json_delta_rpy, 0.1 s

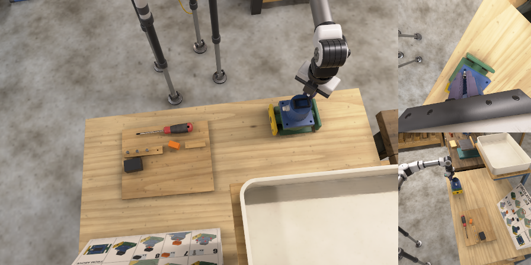R 798 174 107, 0 1 -100, 91 42 1, 10. Base. Camera 1072 -254 995, -34 6 -94, 43 90 -9

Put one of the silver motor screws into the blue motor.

{"arm": {"position": {"x": -0.1, "y": -0.2, "z": -2.2}, "grip": 0.00}}
